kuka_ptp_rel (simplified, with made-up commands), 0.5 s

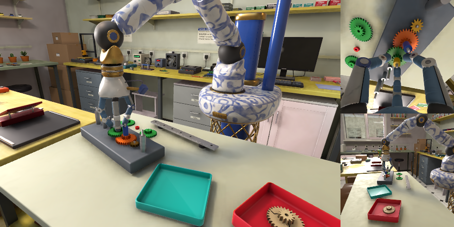R joints 10 45 -10 82 8 54 -13, 580 -155 79, -1 0 -100, 99 -16 -1, 32, tips 0 -24 146, 20 12 146, -21 12 146. Torso joints 566. Camera 945 296 327, -77 -53 -36, -57 82 1

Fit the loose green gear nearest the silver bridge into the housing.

PTP_REL {A1 -0.10, A2 -1.36, A3 -0.16, A4 -0.55, A5 -0.25, A6 1.90, A7 0.19}
GRIP(36.5)
SET_thumb({thumb_x 0.0, thumb_y -1.0, thumb_z 0.0})
